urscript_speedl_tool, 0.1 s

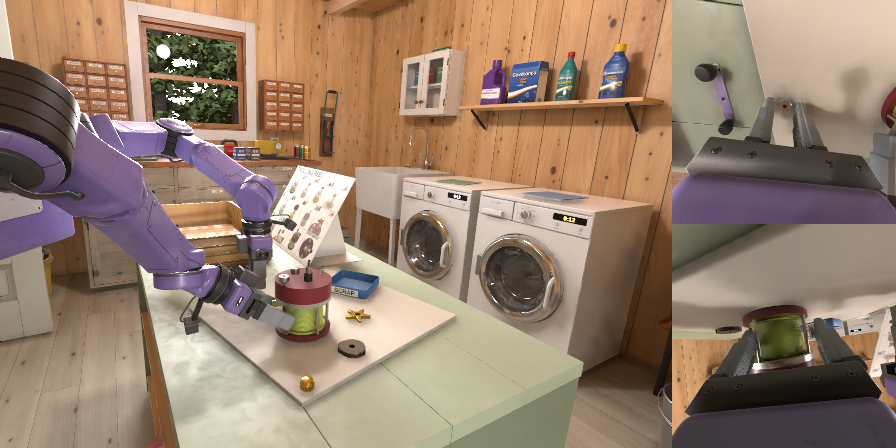R -102 343 681, 70 56 44, -53 0 85, 80. L -176 353 857, 0 100 0, 43 0 -90, 29. Base. Camera 394, 1 23 97, 100 -4 0

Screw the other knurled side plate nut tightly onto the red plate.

speedl(in_tool([0.000, 0.000, 0.000, 0.00, 0.00, 0.00]), a=5) # right
rq_move(65) # right
speedl(in_tool([-0.001, 0.004, 0.028, 0.00, 0.00, 0.00]), a=5) # left
rq_move(175) # left
set_base([0.000, 0.000, 0.00])
